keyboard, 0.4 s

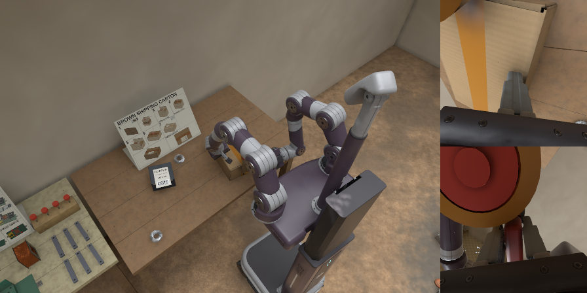R 165 1281 894, -89 4 -45, 33 73 -60, 29. L 7 1375 1030, 23 90 37, -84 38 -39, 0. Base. Camera 1494, -1 78 62, 100 1 0

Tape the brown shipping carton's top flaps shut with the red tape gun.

R> a6 r7 w10 k5 l3 x14
